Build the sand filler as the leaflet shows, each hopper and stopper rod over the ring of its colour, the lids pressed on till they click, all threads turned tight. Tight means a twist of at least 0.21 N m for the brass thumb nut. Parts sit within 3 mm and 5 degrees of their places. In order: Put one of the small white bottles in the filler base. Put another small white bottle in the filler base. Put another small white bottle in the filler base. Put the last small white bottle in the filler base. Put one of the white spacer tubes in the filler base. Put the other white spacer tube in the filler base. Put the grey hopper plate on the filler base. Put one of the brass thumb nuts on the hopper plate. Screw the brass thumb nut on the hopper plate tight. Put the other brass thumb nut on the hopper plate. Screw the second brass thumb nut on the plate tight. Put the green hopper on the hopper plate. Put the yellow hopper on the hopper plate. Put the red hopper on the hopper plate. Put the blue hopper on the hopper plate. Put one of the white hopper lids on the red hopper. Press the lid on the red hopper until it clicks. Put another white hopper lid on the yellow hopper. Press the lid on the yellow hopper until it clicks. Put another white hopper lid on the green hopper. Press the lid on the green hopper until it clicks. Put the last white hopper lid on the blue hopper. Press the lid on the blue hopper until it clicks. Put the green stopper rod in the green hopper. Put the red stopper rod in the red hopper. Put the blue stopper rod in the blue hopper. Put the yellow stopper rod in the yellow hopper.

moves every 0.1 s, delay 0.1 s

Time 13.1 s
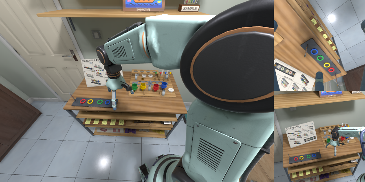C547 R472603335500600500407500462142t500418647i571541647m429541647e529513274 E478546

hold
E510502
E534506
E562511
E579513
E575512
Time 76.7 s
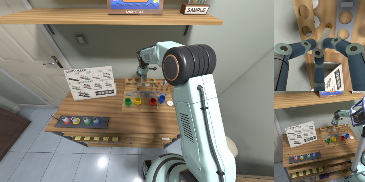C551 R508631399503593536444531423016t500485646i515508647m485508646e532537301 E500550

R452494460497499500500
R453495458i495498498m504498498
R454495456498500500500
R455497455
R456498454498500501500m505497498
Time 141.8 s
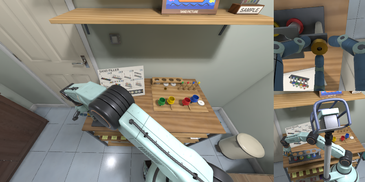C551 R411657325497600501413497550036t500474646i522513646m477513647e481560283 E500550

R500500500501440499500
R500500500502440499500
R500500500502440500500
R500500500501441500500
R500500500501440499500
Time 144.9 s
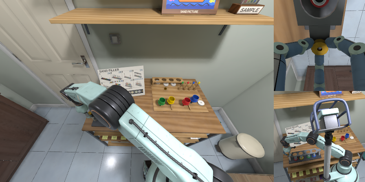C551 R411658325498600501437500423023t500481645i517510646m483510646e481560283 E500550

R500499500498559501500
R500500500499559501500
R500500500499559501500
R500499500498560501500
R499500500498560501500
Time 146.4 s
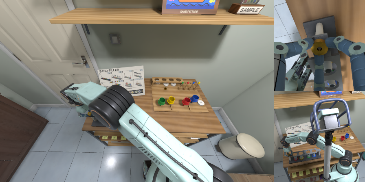C551 R411658325497600501578501563023t500480646i517510646m483509646e481560283 E500550

R500500501499559500500
R500499500499555500500t500509496i489494494m511494495
R500500500499534500500t500503499i496498499m504498499
R500500501500512500500t500499500i501500500m499500500
Rt500497500i503502500m497501500
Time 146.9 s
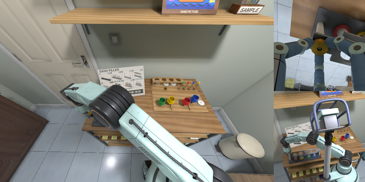C551 R411658325498600501596503473024t500480646i518510646m483510646e481560283 E500550

Rt500496500i503502500m497502500
hold
Ri502501500
Rm498501500
R500500499500496500500t500499500i502501500
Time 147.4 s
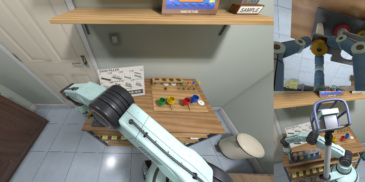C551 R411658325498600501596503471033t500476646i521512646m479512647e481560283 E500550

R500500499500476500500t500498500m498501500
R500500500501454500500
R500500501502442500500
R500500500502440499500
R500500500501441499500
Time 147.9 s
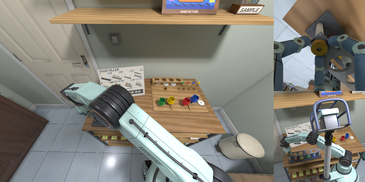C551 R411658325497600502592502539036t500474646i523513646m477513647e481560283 E500550

R500500500501441499500
R500500500501441500500
R500500500501441500500
R500500500502440500500
R500500500502441499500
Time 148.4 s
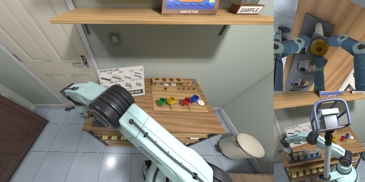C551 R411658325497600501506499600037t500474646i523513646m477513647e481560283 E500550

R500499500502441499500
R500500500501442499500
R500500500501441499500
R500500500501441500500
R500500500502442500500
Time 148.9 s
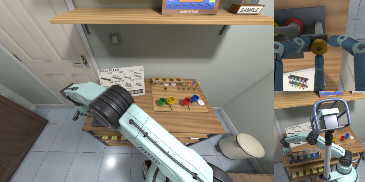C551 R411658325497600501408497539037t500474646i523513646m477513647e481560283 E500550

R500500500502441499500
R500500500502440499500
R500500500501441499500
R500500500501440499500
R500500500502441500500
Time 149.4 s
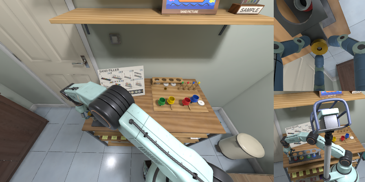C551 R411658325498600501417499444037t500474646i523513646m477513647e481560283 E500550

R500500500502440500500
R500500500502440499500
R500500500502441499500
R500500500501440499500
R500500500501440499500
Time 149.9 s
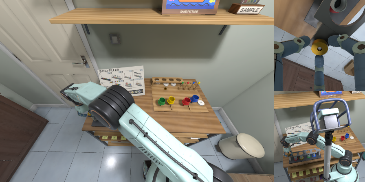C551 R411658325497600501514502401037t500474646i523513646m477513647e481560283 E500550

R500500500501444500500
R500500500501465500500
hold
hold
hold
